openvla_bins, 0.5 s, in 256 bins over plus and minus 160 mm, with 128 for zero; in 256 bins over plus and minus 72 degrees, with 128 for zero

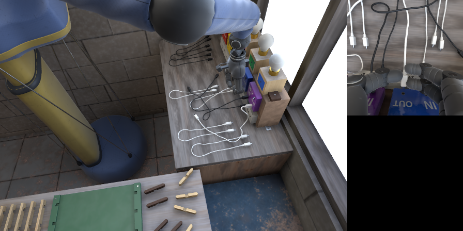R 274 -127 1046, 13 57 81, -13 -80 59, 4, tips 0 -16 158, 15 8 160, -15 13 159. Camera 1683, -10 -58 -81

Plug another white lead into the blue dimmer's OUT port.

129 128 128 128 129 127 0 128 128 128 128 128 128 128 128 128
